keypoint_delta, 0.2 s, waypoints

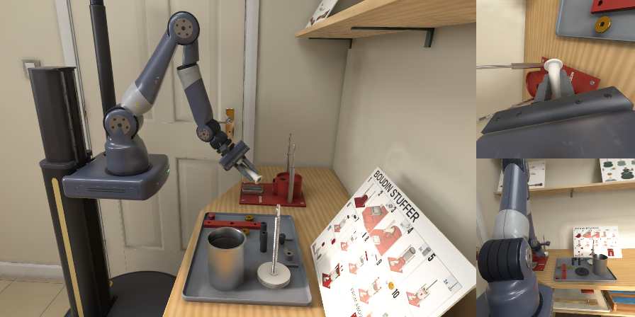R 59 422 1023, 71 68 -17, -68 60 -43, 20. Base. Camera 546, 1 33 94, 100 -2 0

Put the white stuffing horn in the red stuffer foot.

R509508519502495512524477504 B500500500
